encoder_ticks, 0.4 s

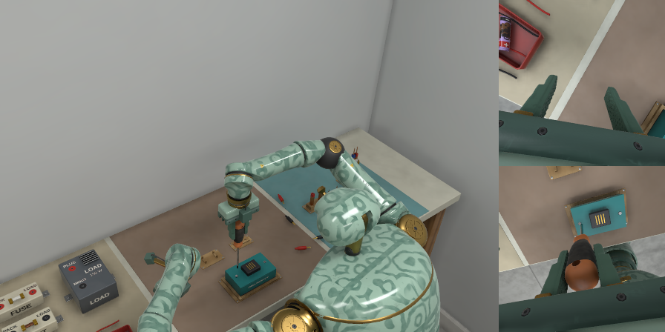R joints 134 0 -97 80 -93 108 -127, 459 63 243, 0 -1 -100, -17 -99 0, 33. L joints 120 68 -101 126 -131 98 38, 489 306 131, 34 5 -94, 16 -99 1, 66. Torso joints 229. Base. Camera -365 853 1373, 56 -56 -61, -70 -72 2
3568,2047,939,2956,984,3279,599,33,3416,2826,894,3482,561,3167,2476,66,229,0,0,2048

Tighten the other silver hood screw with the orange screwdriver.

3558,2035,935,2949,983,3266,489,0,3416,2827,894,3482,562,3166,2476,66,229,0,0,2048
